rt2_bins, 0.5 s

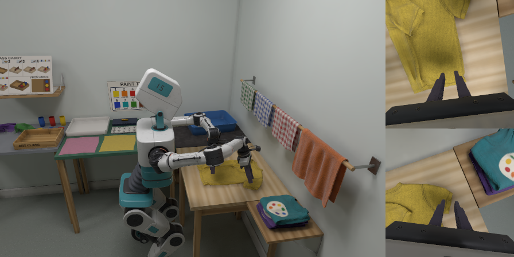R 585 -221 71, 30 -12 -95, -48 -87 -4, 29. L 379 -104 78, 4 2 -100, -12 -99 -2, 30. Base. Camera -12 -1416 1024, 17 88 -44, 98 -18 2

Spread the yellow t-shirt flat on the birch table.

0 131 130 104 129 124 125 197 95 90 106 136 134 150 195 128 128 128
